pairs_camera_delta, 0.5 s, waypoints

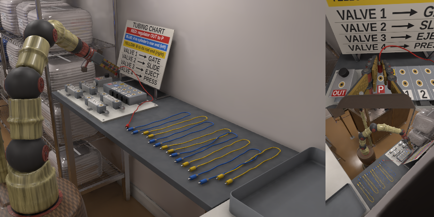R -253 -207 1804, 63 36 69, 62 30 -72, 11. Camera 635, 0 -92 -39

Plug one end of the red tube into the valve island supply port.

position x=+0 y=+13 z=+7 rotation rx=+0.5 ry=+0.1 rz=-0.7 grip=-7
